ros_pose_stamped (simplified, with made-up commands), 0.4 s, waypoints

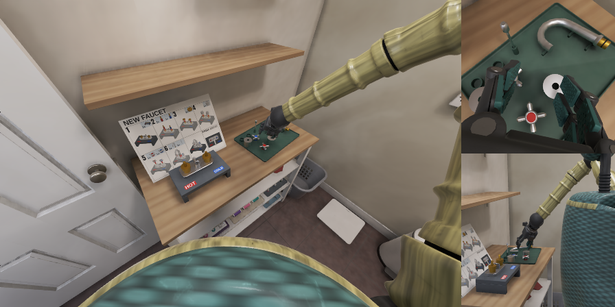R 817 -167 94, 61 2 -79, -22 -96 -19, 62. Base. Head 3 46. Camera 131 4 615, 70 4 -72, 5 -100 0
pose: {position: {x: 0.8166, y: -0.1666, z: 0.0942}, orientation: {x: -0.936, y: 0.138, z: -0.318, w: 0.056}}
gripper: {position: 0.0623}
base: {forward: 0.0000, left: 0.0000, turn_left: 0.000}
head: {pan: 0.051, tilt: 0.798}

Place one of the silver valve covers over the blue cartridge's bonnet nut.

pose: {position: {x: 0.8370, y: -0.1945, z: 0.0813}, orientation: {x: -0.938, y: -0.019, z: -0.347, w: 0.001}}
